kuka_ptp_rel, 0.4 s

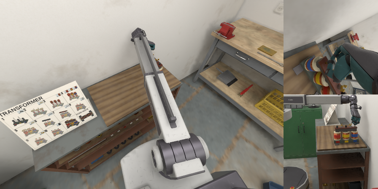R joints 7 90 313 -37 -80 49, 854 -203 169, -27 -13 -95, 53 -85 -4, 0, tips 17 35 104, 19 60 104, 7 32 70, -8 29 64, -17 31 57. Torso joints 689. Base. Camera 23 148 837, 54 -18 -82, -32 -95 0

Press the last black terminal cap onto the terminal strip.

PTP_REL {A1 -0.06, A2 -0.51, A3 -1.2, A4 -0.06, A5 0.37, A6 0.36}
